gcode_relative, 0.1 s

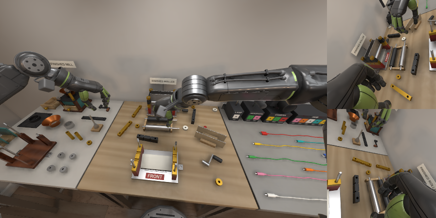R 429 34 189, 1 0 -100, 68 74 0, 41, tips 15 19 125, 21 75 126, 4 76 125, -12 76 122, -28 78 110. L 452 310 233, 0 0 -100, -64 76 0, 29, tips 15 -25 125, 21 -69 126, 5 -69 125, -12 -70 121, -27 -71 110. Base. Camera 106 9 550, 74 6 -67, 8 -100 0

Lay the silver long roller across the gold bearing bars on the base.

T1 G91 G1 X12.5 Y5.9 Z-5.0 A0.0 B0.2 C-4.0 S41.7
T2 G91 G1 X0.0 Y0.0 Z0.0 A0.0 B0.0 C0.0 S29.3
